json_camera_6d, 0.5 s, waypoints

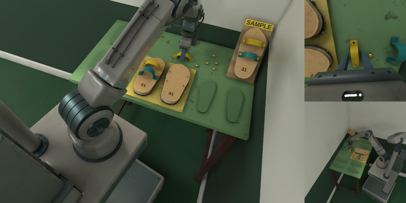R 155 -231 997, -4 58 82, 29 -78 56, 40. Base. Camera 700, 3 -58 -82
{"arm": {"position": [0.155, -0.231, 0.997], "rotation": [-0.957, -0.255, 0.137, 0.288, -0.777, 0.560], "gripper": 0.040}, "base": [0.000, 0.000, 0.000]}

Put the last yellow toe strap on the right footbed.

{"arm": {"position": [0.155, -0.231, 0.997], "rotation": [-0.957, -0.256, 0.138, 0.288, -0.777, 0.559], "gripper": 0.013}, "base": [0.000, 0.000, 0.000]}
